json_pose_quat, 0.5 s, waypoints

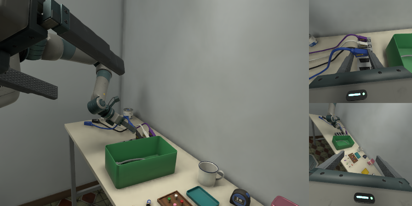R 561 -232 550, 30 83 -47, 90 -8 43, 128. L 435 522 121, 52 59 -62, 76 -65 1, 55. Camera 737 -546 627, -16 94 -30, 98 19 8
{"right": {"position": [0.561, -0.232, 0.550], "rotation": [0.180, -0.558, -0.653, -0.480], "gripper": 0.128}, "left": {"position": [0.435, 0.522, 0.121], "rotation": [0.176, -0.818, -0.378, -0.396], "gripper": 0.055}}

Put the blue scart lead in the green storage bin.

{"left": {"position": [0.437, 0.548, 0.323], "rotation": [0.193, -0.785, -0.500, -0.311], "gripper": 0.046}}
